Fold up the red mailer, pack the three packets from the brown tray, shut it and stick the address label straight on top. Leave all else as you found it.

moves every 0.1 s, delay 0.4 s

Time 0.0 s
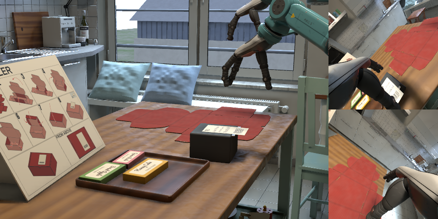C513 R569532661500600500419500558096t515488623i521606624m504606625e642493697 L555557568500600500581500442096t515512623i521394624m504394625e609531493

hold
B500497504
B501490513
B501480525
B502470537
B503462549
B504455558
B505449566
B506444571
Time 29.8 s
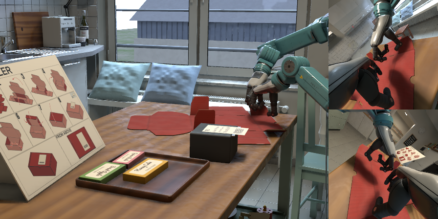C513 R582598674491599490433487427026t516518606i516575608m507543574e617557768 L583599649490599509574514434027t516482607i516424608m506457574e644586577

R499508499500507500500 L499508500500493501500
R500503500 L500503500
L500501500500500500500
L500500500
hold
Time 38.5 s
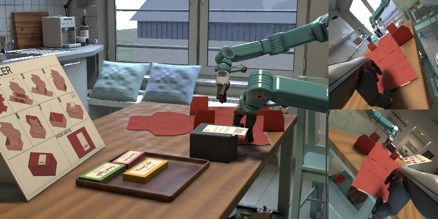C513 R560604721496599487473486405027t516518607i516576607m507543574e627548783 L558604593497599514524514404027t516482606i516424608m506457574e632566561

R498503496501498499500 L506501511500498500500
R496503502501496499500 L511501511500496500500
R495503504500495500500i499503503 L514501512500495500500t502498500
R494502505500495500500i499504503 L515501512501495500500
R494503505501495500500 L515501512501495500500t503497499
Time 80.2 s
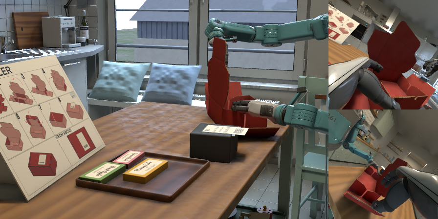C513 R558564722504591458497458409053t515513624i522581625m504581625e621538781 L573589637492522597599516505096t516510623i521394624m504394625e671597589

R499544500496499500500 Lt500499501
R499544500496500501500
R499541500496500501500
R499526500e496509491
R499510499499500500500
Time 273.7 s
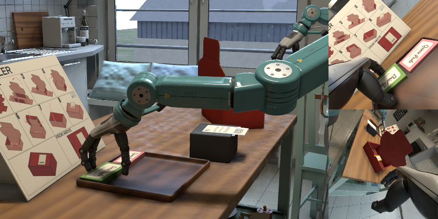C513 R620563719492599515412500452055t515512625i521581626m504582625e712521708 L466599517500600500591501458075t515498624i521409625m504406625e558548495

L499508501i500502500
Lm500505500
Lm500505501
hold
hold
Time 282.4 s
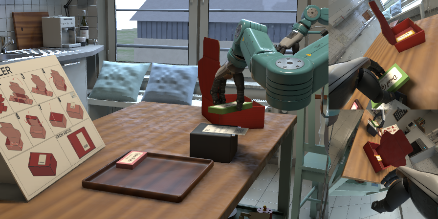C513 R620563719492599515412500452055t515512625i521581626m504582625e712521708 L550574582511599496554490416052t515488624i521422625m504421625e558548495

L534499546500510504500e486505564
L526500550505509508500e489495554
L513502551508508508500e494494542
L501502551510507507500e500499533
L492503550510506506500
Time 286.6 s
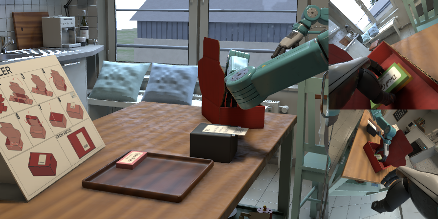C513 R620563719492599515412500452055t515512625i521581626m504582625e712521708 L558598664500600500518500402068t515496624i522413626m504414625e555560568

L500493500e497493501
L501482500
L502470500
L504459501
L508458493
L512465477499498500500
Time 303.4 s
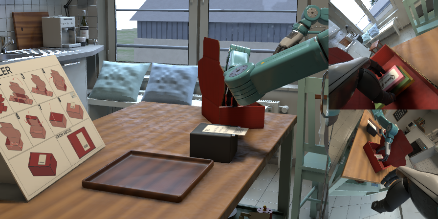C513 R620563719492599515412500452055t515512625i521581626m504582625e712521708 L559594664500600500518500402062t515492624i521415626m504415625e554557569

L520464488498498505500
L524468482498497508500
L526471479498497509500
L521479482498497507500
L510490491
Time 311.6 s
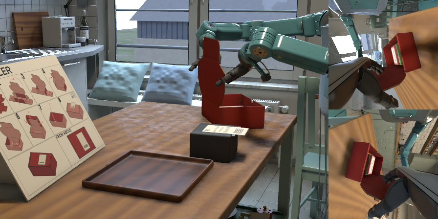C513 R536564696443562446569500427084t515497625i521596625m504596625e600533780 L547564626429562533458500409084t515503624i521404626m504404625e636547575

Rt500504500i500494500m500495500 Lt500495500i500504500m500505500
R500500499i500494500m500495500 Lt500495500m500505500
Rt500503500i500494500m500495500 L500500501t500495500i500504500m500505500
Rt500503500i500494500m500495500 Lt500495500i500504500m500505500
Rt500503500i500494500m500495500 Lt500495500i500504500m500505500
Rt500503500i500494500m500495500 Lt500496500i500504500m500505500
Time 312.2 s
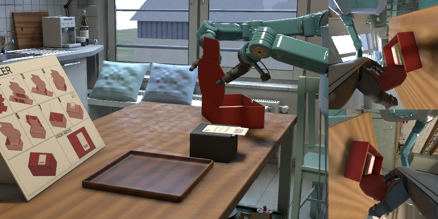C513 R536564695443562446568500427075t515501625i521590625m504592625e600533780 L547564626429562533458500409075t515498624i521408626m504408625e636547575

Rt500503500i500495500m500495500 Lt500496500i500504500m500505500
Rt500503500i500495500m500495500 Lt500496500i500504500m500505500
Rt500503500i500495500m500495500 Lt500496500i500504500m500505500
Rt500504500i500495500m500495500 Lt500496500i500504500m500505500
Ri500495500m500495500 Lt500496500i500505500m500505500
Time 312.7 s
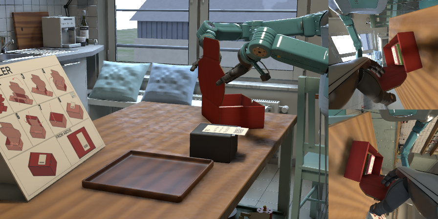C513 R536564695443562446568500427063t515505625i521581625m504584625e600533780 L547564626429562533458500409062t515492624i521414626m504416625e636547575

Rt500504500i500496500m500495500 Lt500496500i500505500m500505500
Rt500504500i500496500m500495500 Lt500496500i500505500m500505500
Rt500504500i500496500m500495500 Lt500496500i500505500m500505500
Rt500505500i500496500m499500500 Lt500496500i500506500m500505500
Rt500505500i500496500m500501500 Lt500501500i500506500m500505500
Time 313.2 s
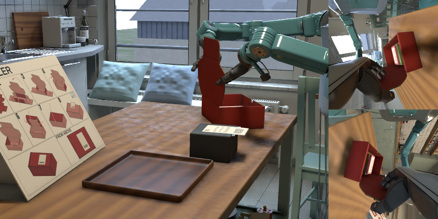C513 R536564695443562446568500427050t515510625i521573625m504576625e600533780 L547564626429562533458500409048t515486624i521421626m504424625e636547575

Rt500500499i500496500 Li500506500m500500499
Rt500499500i500496500 L499500500i500506500m500499500
Ri500496500 Li500506500
Rt500499500i500496500 Li500506500
Ri500496500 Li500506500
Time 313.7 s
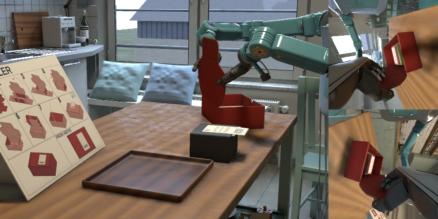C513 R536564695443562446568500427041t515515625i521567625m504575625e600533780 L547564626429562533458500409040t515484624i521430626m504429625e636547575

Ri500496500 Li500506500
Ri500496500 Li500507500
Ri500495500 Li500507500
Ri500495500 Li500507500
Ri500495500 Lt500497500i500503499m500501500
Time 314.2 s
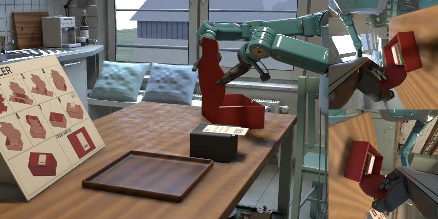C513 R536564695443562446568500427040t515513624i521561625m504575625e600533780 L547564626429562533458500409036t515485624i521439626m504428625e635547575

Ri500495500 Lt500491499i499504497m500503499
Rt500503500i500497500m500499500
Rt500510499i500496498m500497499 Lt500491499i500505498m500503499
Rt500511499 L500500500t500493499i500505499m500502500
Rt500511499i499495498m500496499 Lt500493499i500506498m500503500
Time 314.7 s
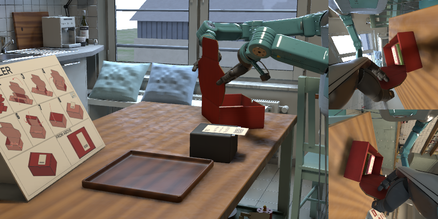C513 R536564695443562446568500427036t515513624i521554626m504575625e600533780 L547564626429562533458500409030t515483624i521447625m504429625e635547575

Rt500509499i499494498 L499500501t500492499i499507498m500503500
R499500498t500508500i499492498m500497500 Lt500491499i499508498
Rt500509499i499492497m500497500 Lt500490498m500503499
Rt500510499i499491497m500496500 L499500502t500488498i499509497m500503499
R500501497500501501500t500512498i500491497m500496500 L499501502500499500500t500487497i499510496m500503499e501497498
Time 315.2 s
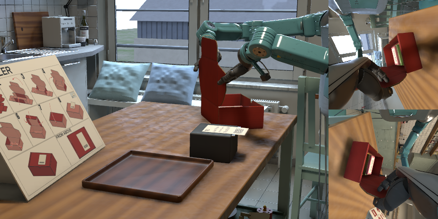C513 R536564696443562446568500427025t516521624i521552625m504570624e600533780 L547564626429562533458501409021t515477624i521449624m504433625e635547575

R502501496500507501500t500513498i500490497 L501501504499493500500t500488498i499510496m500503500
R506501496501513500500t500513497i499490496m500496499 L504501506499487500500t500488498i499510496m500503500
R508501496501516500500t500513497i498489495m500496499 L506501507500484500500t500489498i499511496m500503500
R508501496500517500500t500513497i498487494m500495499 L506501506500483501500t500488497i499513494m500504499
R508501497500517500500i499486493e505479511 L506501506500483500500t500493499i500511495m500502500
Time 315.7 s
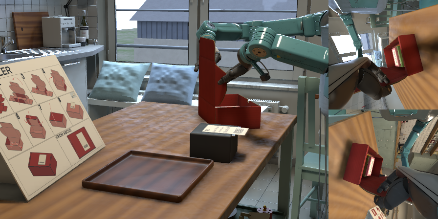C513 R535564695440561448566500425014t515526623i521547624m504565624e601533781 L547564626428562530461500408010t516470623i520453624m504438624e636546574

R509500497500516500500t501512497i500485492m500497499 L508500507500484500500
R511500496500514500500t502514497m500497500 L509500508500487500500t500489497i499511495m500501500
R512499496500510500500t502515496i497485493m500497500 L510499509500491500500t501486496i499513494m500502500
R514499495t502516495i498484492 L511499510500495500500t502483495i500516492m500503499
R514499494t502516495i498483491m500497499e500491499 L511499510t501490497i501510495m500501500
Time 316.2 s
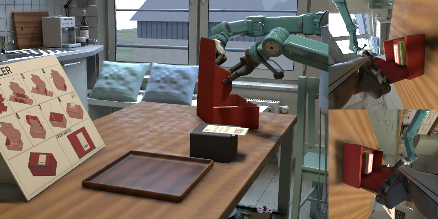C513 R539565694428562468541500409006t515531623i521546624m504559623e604525787 L550565629422562508490500401006t515469623i520454624m504442623e644546568

R510495496t502519494m500497499e501494501 L508495507t501489497
R506490496t502521493m500497499e500494499 L504490505t501486496i500511495
R504491496t502523492m500497499e500494499 L502490505t502482494i501513494m500501499
R503493494t502523492i498483491 L501493507t502479492i500515492m500502498
R503496491500500500500t502524491i498482490m500498499 L500496509t502476490i499516491m500503498
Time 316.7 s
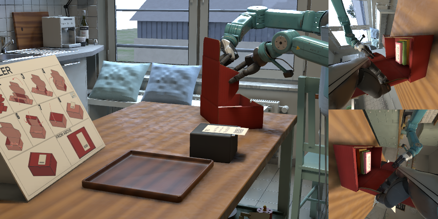C513 R546564691426562474533500406002t515532623i521544623m504555622e605517788 L555564633421562501499500400004t514469623i518456623m504444623e646546566

R503498489t502524491i497480489m500498500 L499498511t502475490
R503500489t502525490m500498500 L499500512t501474490m500504500
R503500489 L500500512
R504500490 L501500511500501501500i497518490
R504499492500499501500 L501499509
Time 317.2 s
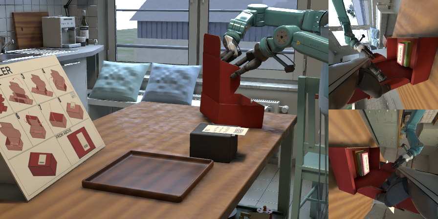C513 R547561689426562474532500405000t516533623i521545624m504551621e604516786 L556561636421562501499500400001t515467623i521455624m504447621e644545567

R503500494
hold
R502499496 L500500504500501500500
hold
hold
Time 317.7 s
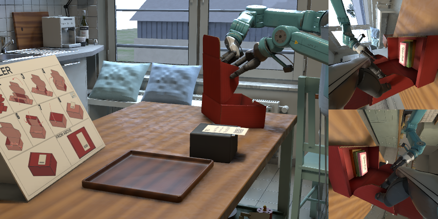C513 R548561685425561475532500405000t517533624i521546624m504550621e602517785 L556561640421561500499500400000t517467623i521454624m504450621e643546568

R505506497t499526489 L504505504500501500500
R510512498499498501500 L509511505500500501500
R517516501499498502500 L516514508500500502500t498475490
R523517504498498503500 L521515509500501503500
R524520505498499503500 L522518510500502504500
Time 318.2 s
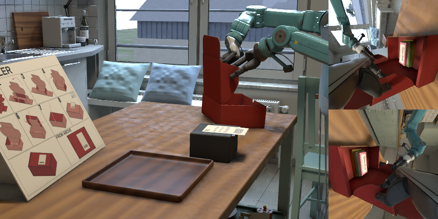C513 R549562685425561475532501405000t517533624i521546624m504550621e602518785 L556562640421561500500500400000t517467623i521454624m504450621e643546568

R523522505499499503500 L521521510500502504500
R521523508499499503500 L520523508501502503500
R518523511499499503500 L519524504501502503500
R514522511499500502500 L517523502500502503500
R510520509499500502500 L513521501500502502500
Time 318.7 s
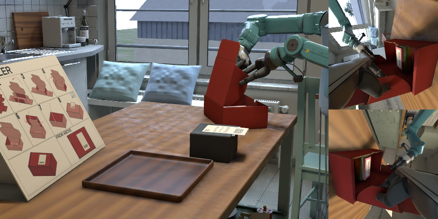C513 R559570688421555473533500406000t514533623i521546624m504550621e607530791 L566570642417555498501499400001t515467623i522453624m504450621e651552566

R508519507 L510519501500502501500
R507517507500500501500 L509518500
R504512504 L505512500
Rt504523492 L502507500
R500504501
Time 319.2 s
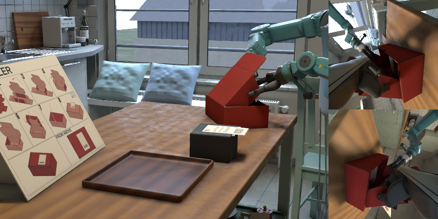C513 R565580693418550472533500406000t513535623i521546624m504550621e614540797 L573579642413550501500501400000t513466623i522453624m504450621e660558564

hold
Rt503517494i497482491 Lt503483494i497516492
R500503502t501506498i499494498 Lt501494499i499506498
Rt500499500i500501500 Lt500501500i500499500m500499500
Rt500499500m500502500 Lt500501500m500498500
Rt500498499i500501500m500503500 Lt500501499i500499500m500497500
Rt500498499i500502500m500503500 L500502499499500500500t500501499i500497500m500497500
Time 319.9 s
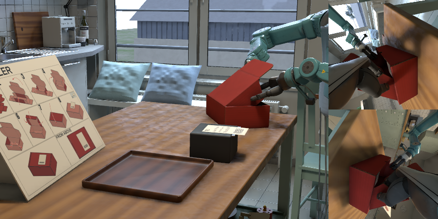C513 R566582694418549471533500406000t513535623i521548625m504550622e616543797 L575582642413550501499501400000t512465623i522452625m504450622e662558564

Rt501495500i500508500m500507501 Lt501505500i500491500m500494501
Rt501489502i500521499m500514503 Lt502512501i500479499m500486502
Rt502485502i500526498m500519503 Lt503517502i500474499m500481503
Rt501487501i500520500m500516502 Li500479500m500484503
Rt501494500i500509501 Lt501506501i500490501
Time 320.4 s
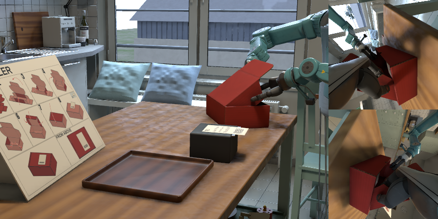C513 R567583694418550471533500406006t513531622i521551626m504554622e616542797 L575583642413550501499500400007t512469622i521450626m504445622e661559564

Rt501499500 Lt501500500
Lt500498500m500498500
Rt500501500
Lt500499500
Rm500501500
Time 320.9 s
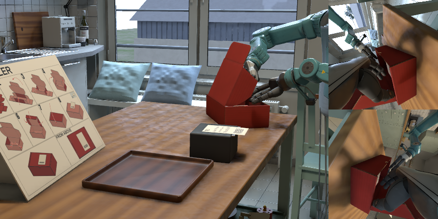C513 R566583694418550472533500405043t515517624i521576625m504575625e616542798 L575583642413550501499500400044t515483624i522423626m504424625e662559564

R501500500 L501500500
hold
R501500501 L501500499
hold
L501500500
R501500501 L503499500
R502499501 L507497500
R510495503 L516493501
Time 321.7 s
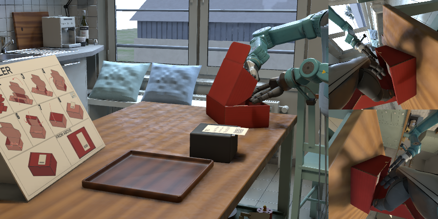C513 R567583694418550472533500405043t515518624i521576625m504576625e616542798 L575583642413550501499500400044t515483624i522423626m504424625e662558563

R519491505 L523490502
R525488506 L527487503
R526487506500500499500 L527486502501500498500
R523486508501500496500 L524485496502499493500
R519485511501500492500 L519483490502498488500
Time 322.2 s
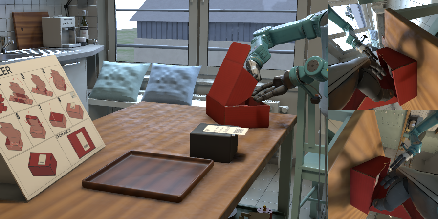C513 R571581695418550472533500406043t515518624i521576625m504576625e618542800 L581580642413550501499500400044t515483624i522423626m504424625e665558562

R513484515502501488500 L514482484502498486500
R507482518503502485500 L509482480502498486500
R500481521503503487500 L506481477502497488500
R494483523502503490500 L503481475501497490500
R487486522502502491500 L501483475500497489500
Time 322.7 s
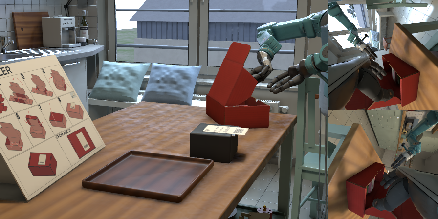C513 R582573701424559473532498405043t515518624i521576625m504576625e623535806 L593572639421562500501502400044t515483624i522423626m504424625e670548556

R482488518500501490500 L500483478501497488500
R475491511498500489500 L498484486502496487500
R469495504495499489500 L496484494503496485500
R463500498493498490500 L494484498503496484500
R459504495492498491500e478505485 L494484498503496484500
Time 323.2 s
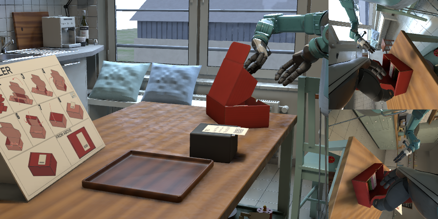C513 R579566712436574478528495404043t515518624i521576625m504576625e629525810 L596563626436577498507503400044t515483624i522423626m504424625e674536552

R458505492491498492500e475509481 L494484498503496485500e476495506
R460506490491498492500e475513478 L495485498503496485500
R462508487492498492500e474515474 L494485497503496485500
R465510484494500492500 L494485497503496484500
R469512481497502491500 L494485497503496484500
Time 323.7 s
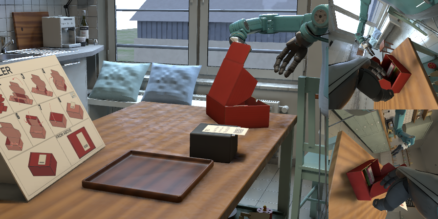C513 R560566711451580466529478407043t515518624i521576625m504576625e620527804 L594555624460592498515505401044t515483624i522423626m504424625e663535555

R474514478500503491500 L495485498503496485500
R479515475503505492500 L494484498503496485500
R483516473505506493500 L493484498503496485500
R486516472506506493500e481494468 L492484499503496485500
R488518471507506492500 L490483501502496485500
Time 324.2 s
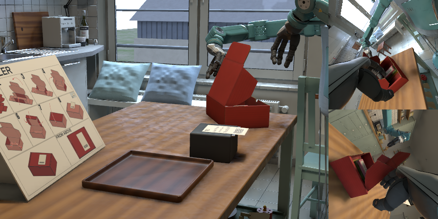C513 R543572702464584459524466409043t515518624i521576625m504576625e606534788 L592547623488599501524504403044t515483624i522423626m504424625e651532559

R488517471507507492500 L482480505502497485500
R490516473507506493500 L475478509503498487500
R493510483505504496500 L469479514502499491500
L466481517501500495500
R500500500 L467485521500501497500
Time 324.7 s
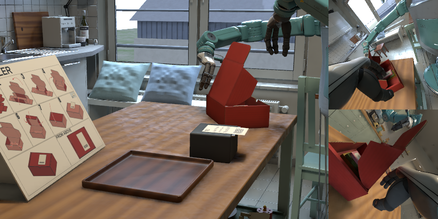C513 R536581688474592472509473404043t515518624i521576625m504576625e596532770 L588538623515599506531501405044t515483624i522423626m504424625e638527567

L468490525
L471496528500501500500
L475501530
L478505531
L481508532
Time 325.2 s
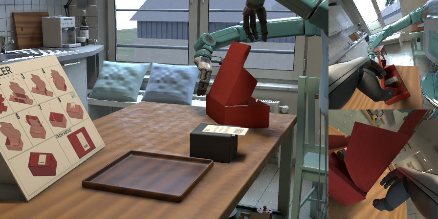C513 R534584683476594477505477403043t515518624i521576625m504576625e594532764 L571529634527596508530500405044t515483624i522423626m504424625e622517587

L482510533
L484510531
L490506519
L496502507
hold
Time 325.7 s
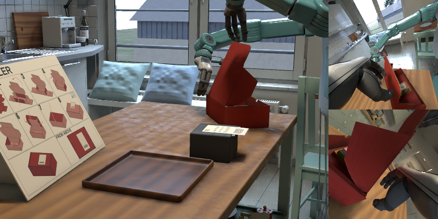C513 R534584683476594477505477403043t515518624i521576625m504576625e594532764 L560531650527596508530500405044t515483624i522423626m504424625e614513605

hold
L504513500e502510486
L509525501e503520477
L512524501
L512515502
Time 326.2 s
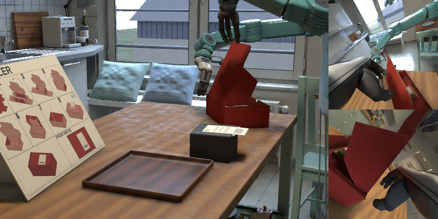C513 R534584683476594477505477403043t515518624i521576625m504576625e594532764 L558533655526596508530500405044t515483624i522423626m504424625e613513610

L512508503
L512506502500500500500
L513506502500500501500
L514507502499500502500
L514508503499500502500t502500500
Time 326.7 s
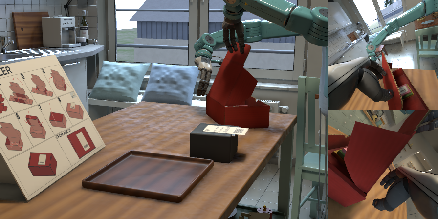C513 R534584683476594476505477403043t515518624i521576625m504576625e594532764 L563542656526596508530500405044t514483624i522423626m504424625e615521600

L513507503500500502500
L508505501
L503502500
Lt502501501
hold
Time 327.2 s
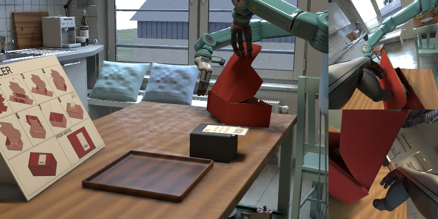C513 R534584683476594476505477403043t515518624i521576625m504576625e594532764 L570545657523597507530500405044t514482624i522423626m504424625e618526593

R500499503499499500500
R498495517493497499500
R496491533486495497500
R497489541482494497500 Lt501502500
R502490538482493497500
R514496526484493497500e514525518
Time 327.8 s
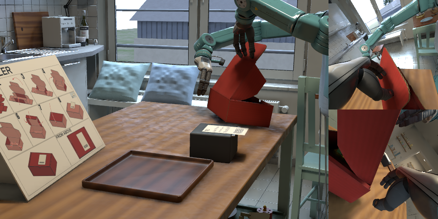C513 R534583686477593472507473404043t515518624i521576625m504576625e595533766 L571546657522597507530500405043t515481625i522423626m504424625e618527593

R525502515487494497500e517526520
R531505507489495497500e519526520
R531506503490496497500e519522517
R524510501493497498500e515518511
R513513501496499498500e509515503
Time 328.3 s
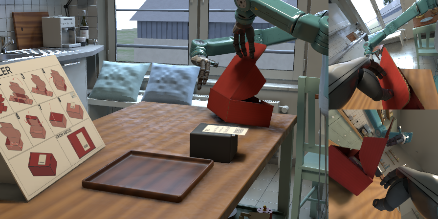C513 R539579701486582444515446417043t515518624i521576625m504576625e602546777 L571546657523597507530500405044t515482625i522423626m504424625e618527593

R504514499498499499500e504513495
R498513498e500510491
R495511499 Lt500501500
R495509499
R495508499 Lt499500500
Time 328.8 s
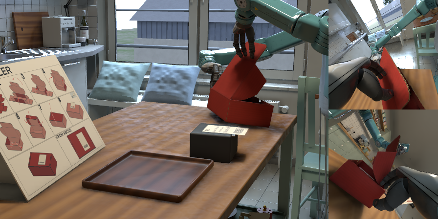C513 R549584701491575435516437424043t515518624i521576625m504576625e609555782 L571546657523597507530500405044t515482625i522423626m504424625e618527593

R495507499
R497505499 Lt500499500
hold
R500500500
hold
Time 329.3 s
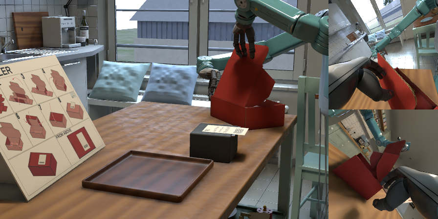C513 R547589701491575435517437424043t515518624i521576625m504576625e607557777 L571546657522597507530500405045t515483625i521424626m504424625e618527593

R498497499501499500500 L499498500500499500500t500503500i500498500m500497500
R489486496506495501500 L495490500499492501500t500508500i500492500m500492500
R479473492511491502500 L493478500499486503500t500513500i500487500m500487500
R475463488515491502500 L501465501498487505500t500516500i500484500m500484500
R478460484517493501500 L514459504497493506500t500518500i500483500m500483500e505474492
R486460481517499500500 L531467511496499508500t500518498i499486499m500483499
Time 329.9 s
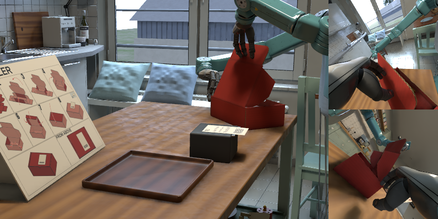C513 R546588701492576436518438424043t515518624i521576625m504576625e605555774 L571545658522597507532500405047t515484625i522422626m504422625e618526592

R493462478517505499500 L544483517496504509500t500514496i500487496m500486498
R499465476517508499500e494466492 L549503521496506510500i500492497
R503467474516509499500 L546520521495506510500
R510471473515508499500 L534537518496505509500
R517475472515506498500 L522548514497504507500
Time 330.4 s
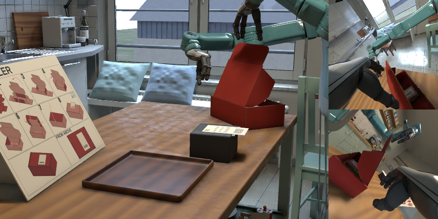C513 R536570694497591459526461412043t515518624i521576625m504576625e593535758 L578529660510599505544500410096t515510624i521398625m504396625e621517587

R522481473513503498500 L515555512497504506500
R525487475510501498500 L513556510497504507500
R527491478509499498500 L512556510498503507500e505527497
R525492479508498498500 L510555509498503506500
R516495486505499498500 L507554506498503505500
